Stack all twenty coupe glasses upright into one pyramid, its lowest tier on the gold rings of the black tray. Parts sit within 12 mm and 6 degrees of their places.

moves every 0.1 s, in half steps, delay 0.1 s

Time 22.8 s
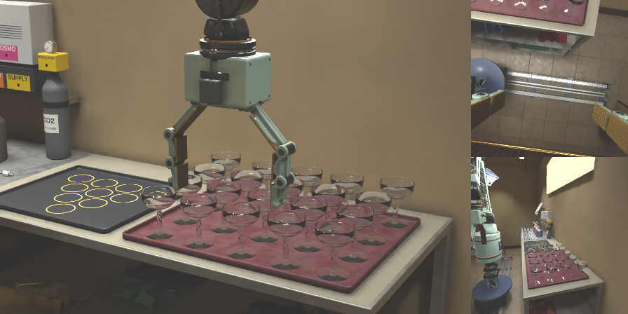C515 R498598555500600500586500449176e421430585

hold
B500496501
B500486504
B500472509
B500458513
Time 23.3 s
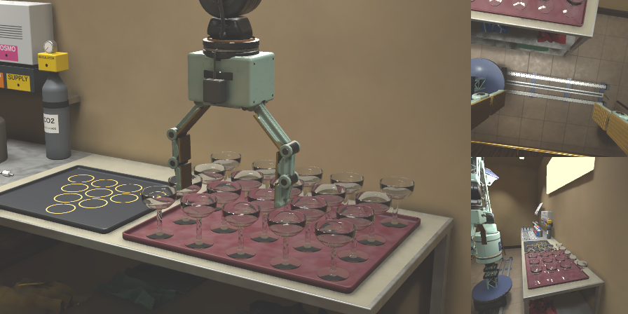C515 R501598555501600500586499449176e422430584

B499448516
B499442518
B498439519
B497441518
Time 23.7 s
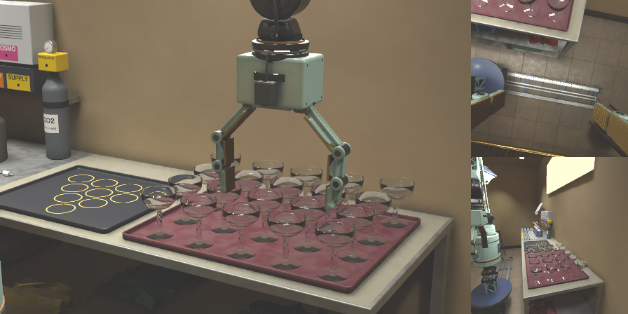C515 R523598552501600500589499453176e440430578

B497447516
B497457513
B497470510
B499485505
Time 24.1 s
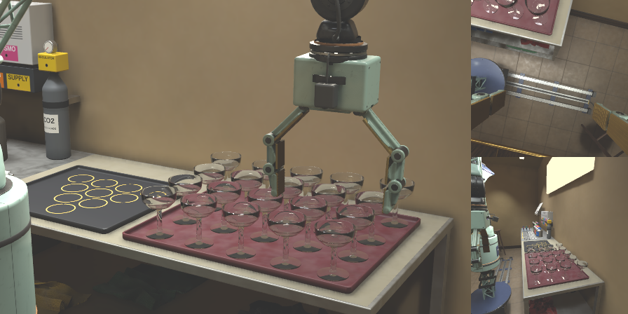C515 R542599548500600500590500457176e461430571

hold
hold
hold
hold
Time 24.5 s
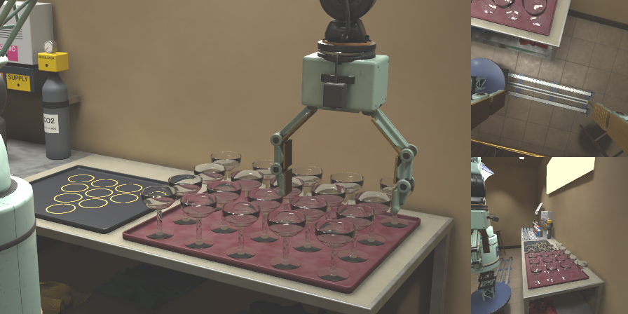C515 R544598548500600500591500458176e464430570

hold
R498500504500500500460
R495502525500500500460
R489502552500500500460
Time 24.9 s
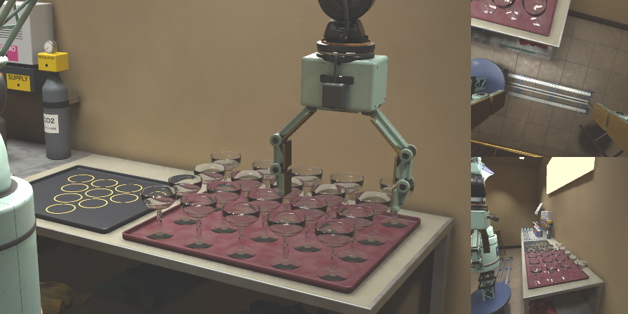C515 R544599549500600500591500458176e464430570

R482502581
R478504600500500500460
R476506613501500502460
R476506616501500502470
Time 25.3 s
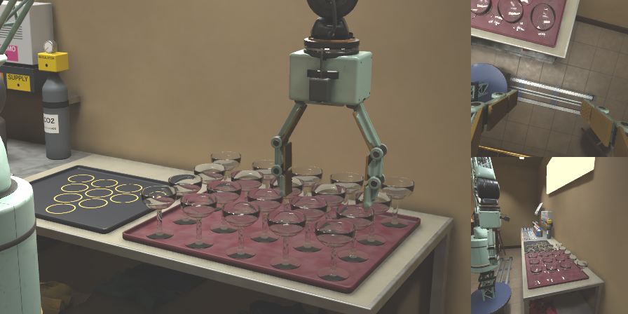C515 R540599566501600499591499458130e462427578

R474504614
R473504613
R474506614
R476508616
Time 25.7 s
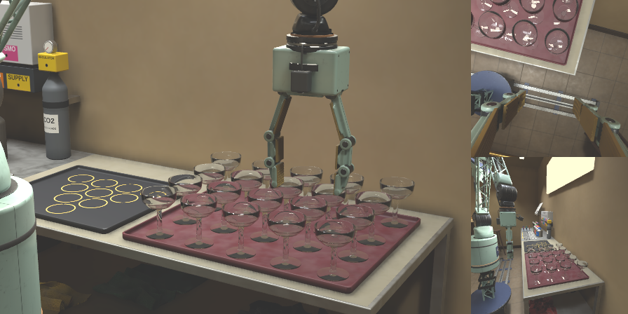C515 R535600590501600498590499457106e459425591

R476506616
R476506613
R476506613
R476506616
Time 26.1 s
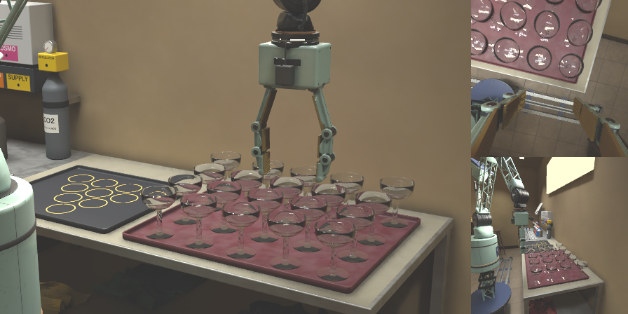C515 R529602613501600498590499457106e457424604

R474506614
R474506614
R474508614
R476508616
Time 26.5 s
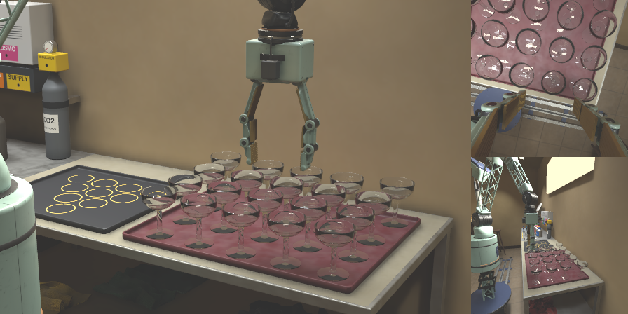C515 R524603637501600498590499457106e455424616

R476508616
R476508613
R476508616
R476508616
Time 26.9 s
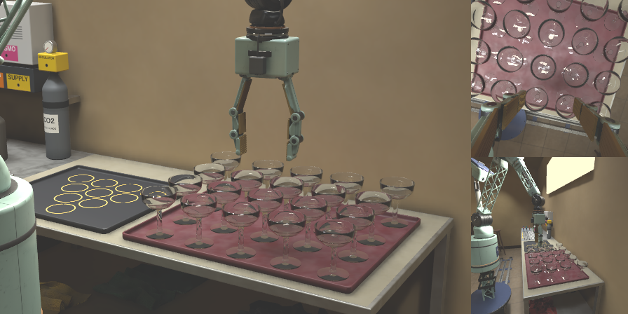C515 R518605660500600498590499457106e453426629

R476508616
R476510616
R476510616
R476510616
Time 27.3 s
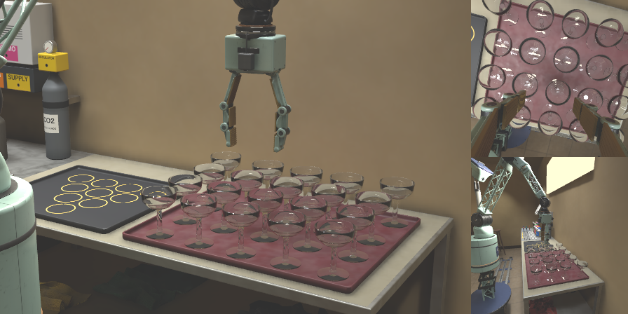C515 R513606684500600498590499457106e451429643

R477508615
R476512616
R476512616
R476512616
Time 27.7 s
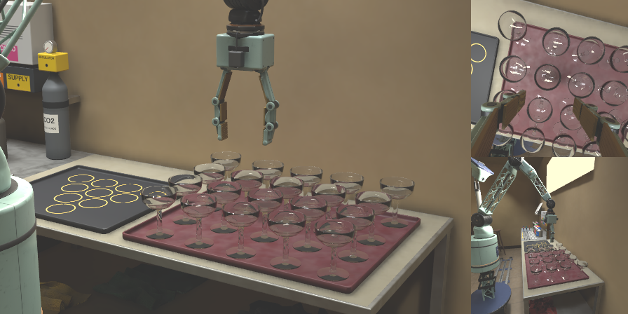C515 R507608707500600498590499457106e449434657

R478514616
R477514617
R476514616
R477516615
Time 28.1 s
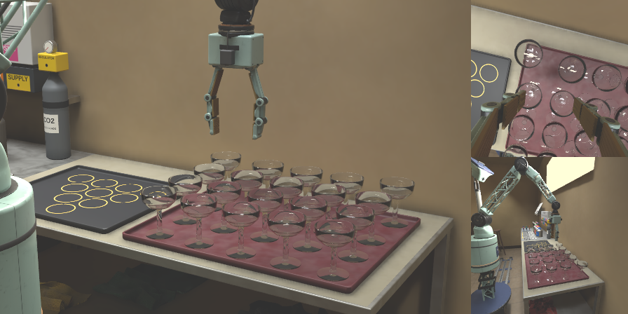C515 R502611731500600498590499457106e447440671

R477520612
R479522605
R484524580
R490524553
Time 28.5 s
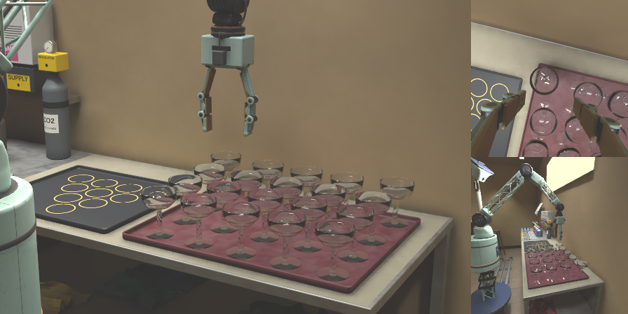C515 R497615753500600498590499457106e445448684

R498516525
hold
hold
R500498500
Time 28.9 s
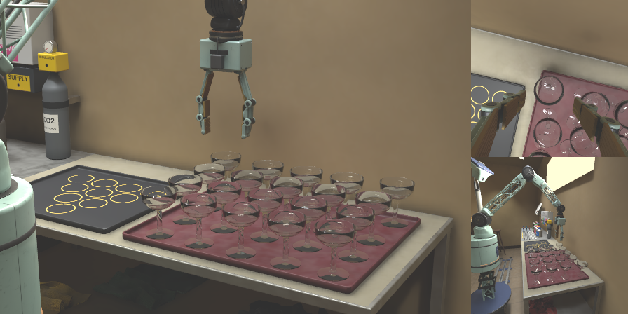C515 R496617757500600499591500458106e445452689

hold
hold
R501522504
R502542509
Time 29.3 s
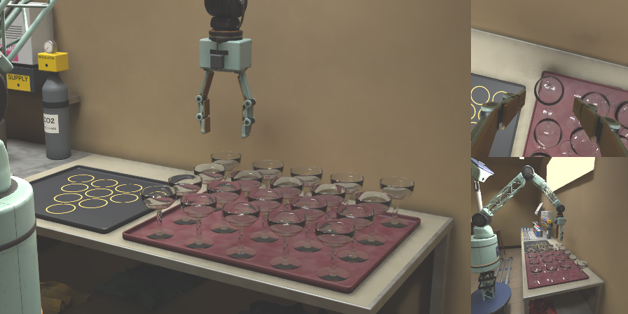C515 R496617758500600500591500458106e445452688

R502554511
R501542510
R501524507
hold
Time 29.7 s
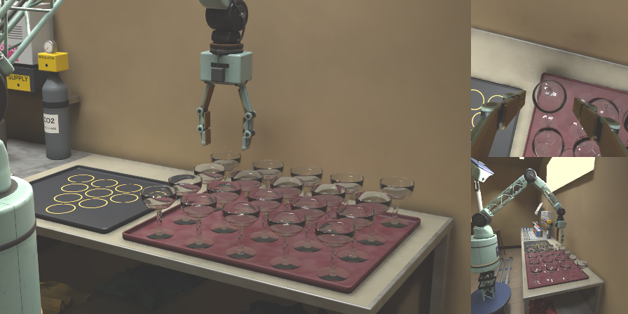C515 R496627760500600500591500458106e448458693

hold
hold
R499516498
R499530498
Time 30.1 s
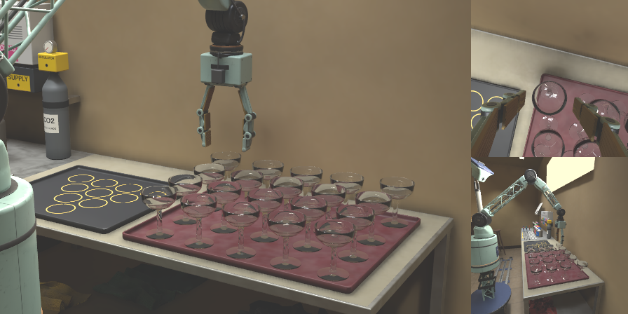C515 R496627760500600500591500458106e448458693

R500544500
R500542500500500500483
R500534500
R500526500
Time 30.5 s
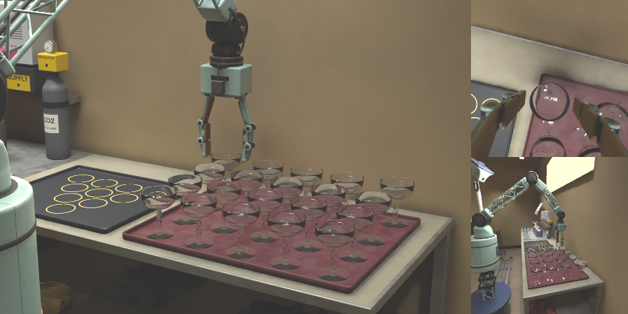C515 R496635760500600500591500458106e450462696

hold
hold
hold
R500500500502500499490
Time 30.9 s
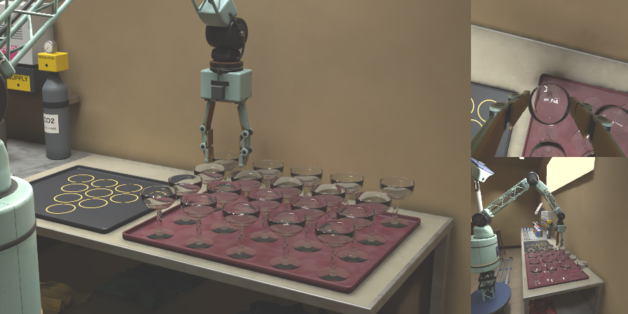C515 R496638760500600500591500458089e451464697

hold
hold
hold
R500496500
R500476500500500500492
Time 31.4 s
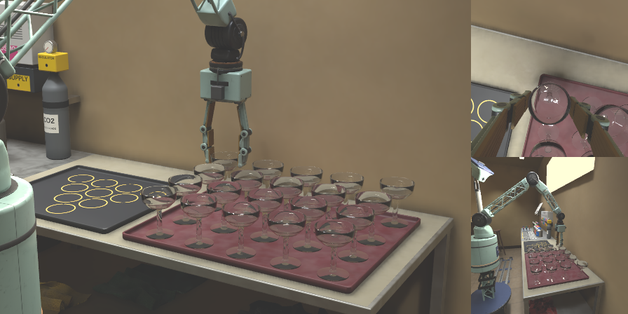C515 R496638760500600500591500458084e451464697

R497454500
R481442506
R461446513
R433456523
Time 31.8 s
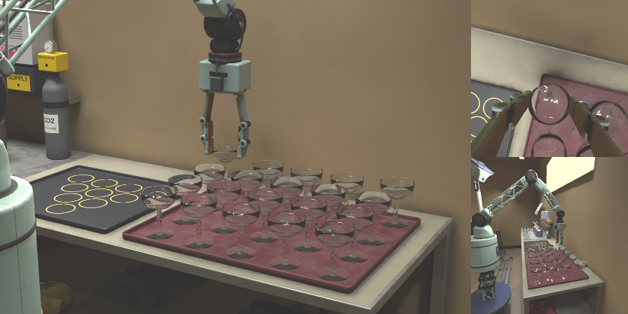C515 R495630760500600501591500457084e448459694

R408468528497498500500
R394478533
R392484534
R392488534
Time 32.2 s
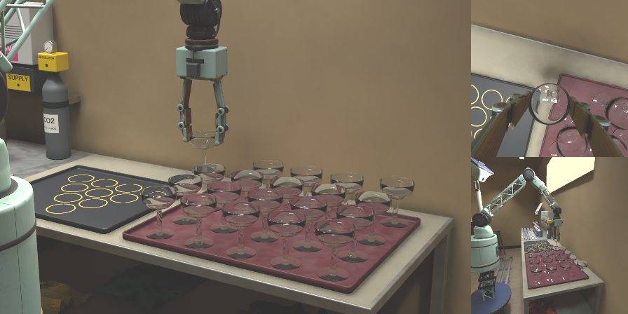C515 R478623765502600500591499458084e435453696

R392494534
R392496534
R392498534
R391500536
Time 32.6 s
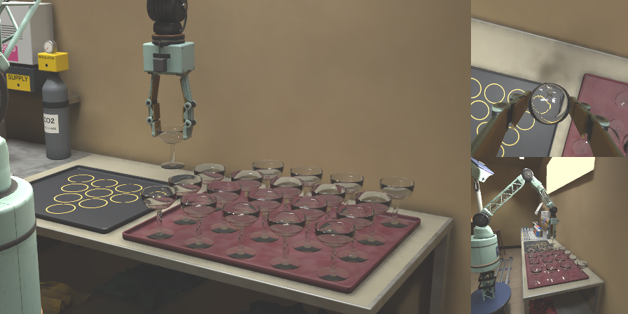C515 R455622772502600500591498458084e422450700

R392502537
R394502536
R394504536
R392506534
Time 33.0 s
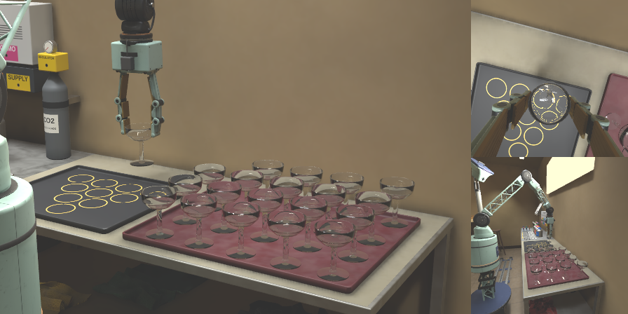C515 R433622779502600499591498458084e408449704

R391508536
R392512534
R394516536
R397520533
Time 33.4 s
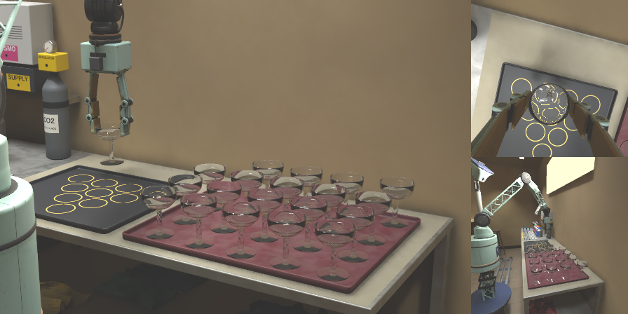C515 R411623786502600499591498458084e395451709

R404524530
R427526523
R455526515
R482518507
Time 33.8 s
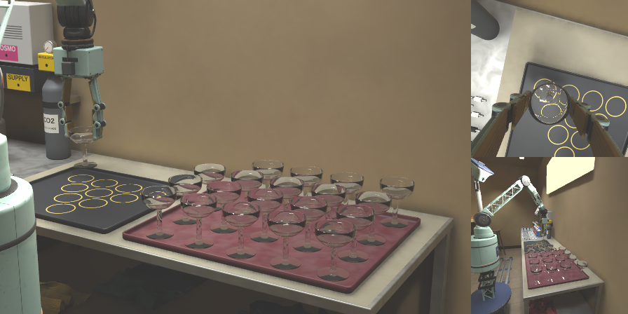C515 R391628792502600499591498458084e384455715

R497506503
R502498499
hold
R502502499
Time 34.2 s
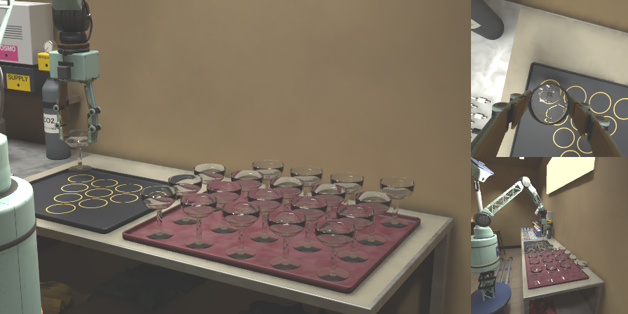C515 R389631793500600500591500458084e383457716

R500514500
R500526500
R500530500
R502528499
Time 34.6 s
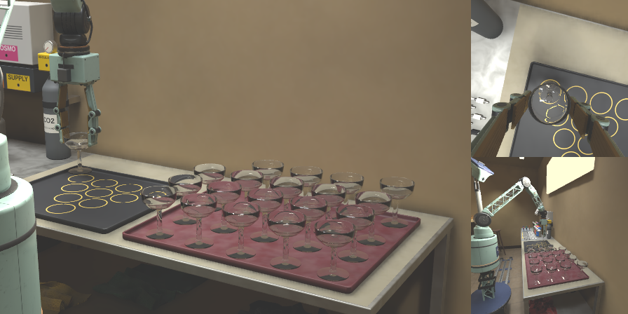C515 R389633793500600500591500458084e383458717

R500520500
R500512500500500500522
hold
hold
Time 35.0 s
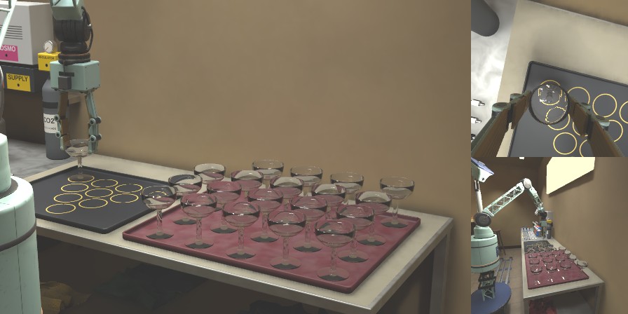C515 R389638793500600500591500458084e383461719

hold
hold
hold
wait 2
R500476500
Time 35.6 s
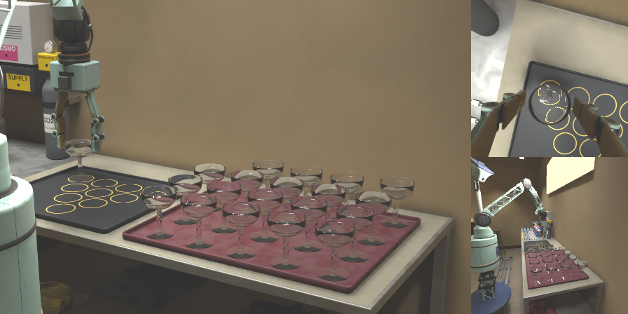C515 R389638793500600500591500458106e383461720

R503452497
R518438487500498500500
R537446476500494500500
R564458458500490500500
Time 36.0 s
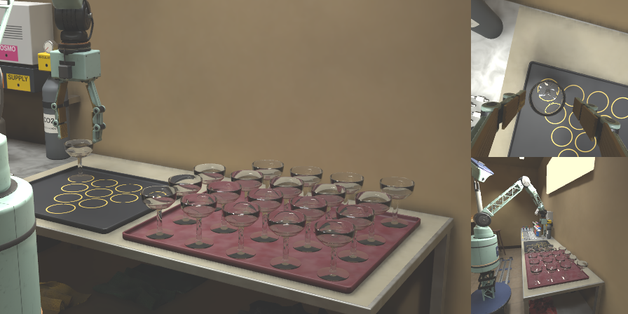C515 R391629792500600500591500459106e384456715

R582466442498490501500
R593476436498488501500
R597482435498486501500
R597486435499484498500
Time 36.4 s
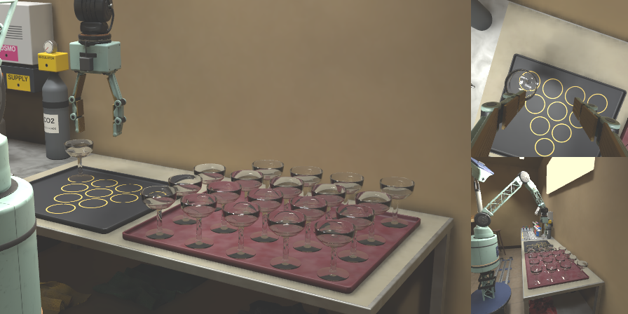C515 R408622780499600501594501467106e393448706

R597492435497484497500
R597494435496484498500
R597494432496484498500
R597498435497484497500
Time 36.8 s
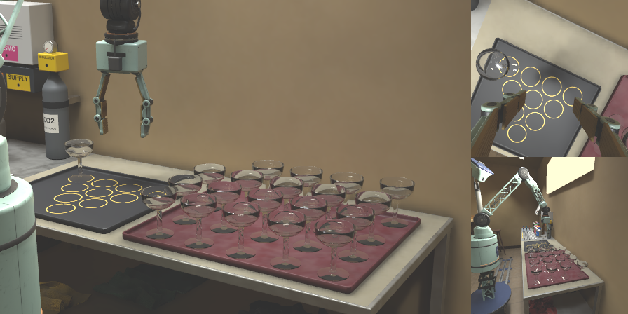C515 R428620767499600501598501478106e406443698

R596498434497484497500
R599500434497482497500
R600502435497482497500
R597506435497484497500
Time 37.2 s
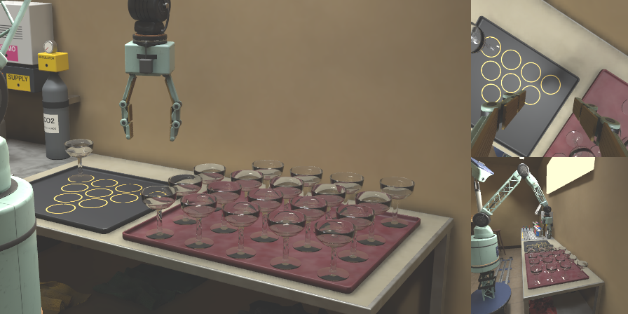C515 R448620754499600501600501491106e418440690

R597508435497486497500
R597510435497486497500
R597512435497486497500
R596518436497488497500
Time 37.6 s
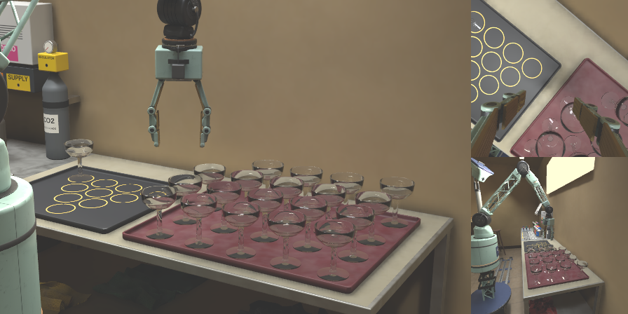C515 R469621740499600501600501501106e431440683

R588522440497490497500
R566526454497492497500
R542526472499494496500
R519518489
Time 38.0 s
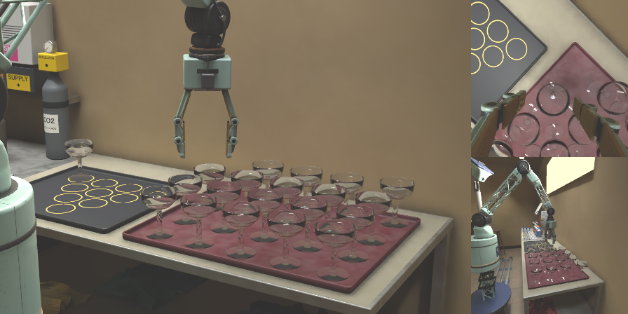C515 R485626730498600500600502509106e443443678

R506508498
hold
hold
hold
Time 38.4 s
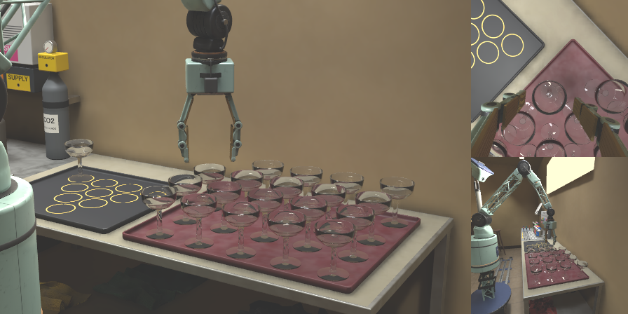C515 R486627729500600500600500509106e445444678

hold
hold
R498500501
hold
hold
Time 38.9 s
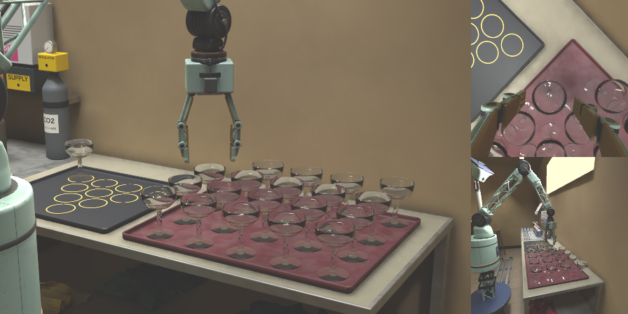C515 R486627729500600500600500509106e444444679

hold
R500514500
R500530500
R500544500
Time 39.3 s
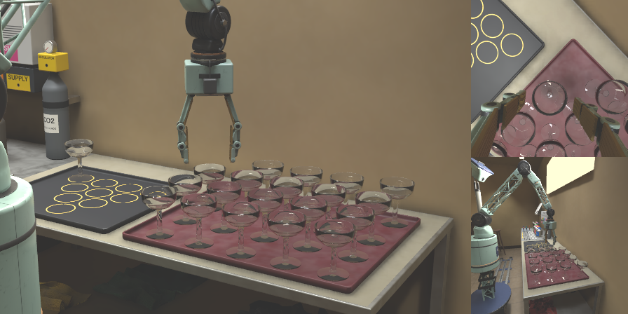C515 R486629729500600500600500509106e445444679

R500544500500500500483
R500536500
R500526500
R499510498
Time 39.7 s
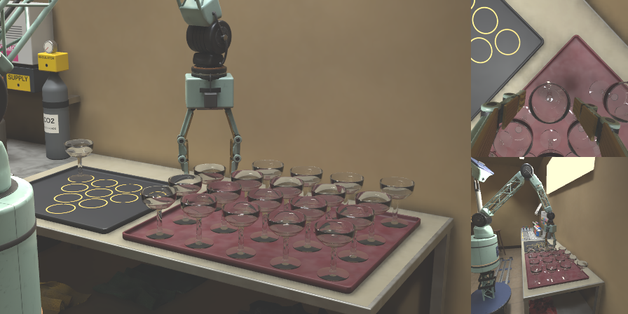C515 R486637729500600500600500509103e448450683

hold
hold
R500500500500500500490
hold
